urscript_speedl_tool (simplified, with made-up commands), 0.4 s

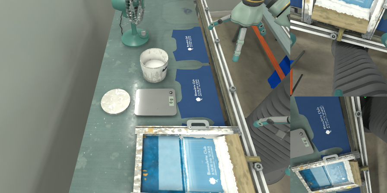R 308 431 527, 0 100 0, 68 0 -73, 142, tips 0 -108 127, 96 55 129, -96 55 129. L 372 502 162, 0 100 0, -68 0 73, 142, tips 0 82 147, 71 -41 147, -71 -41 147. Camera 775, -6 82 56, 100 7 0

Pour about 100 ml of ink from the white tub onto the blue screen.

right: speedl(in_tool([-0.027, -0.079, 0.037, 0.00, 0.00, -0.14]), a=5)
right: rq_move(0)
right: set_thumb([0.000, 0.019, 0.016])
right: set_index([-0.026, -0.016, 0.018])
right: set_middle([0.026, -0.016, 0.018])
left: speedl(in_tool([0.000, 0.000, 0.000, 0.00, 0.00, 0.00]), a=5)
left: rq_move(0)
left: set_thumb([0.000, 0.000, 0.000])
left: set_index([0.000, 0.000, 0.000])
left: set_middle([0.000, 0.000, 0.000])
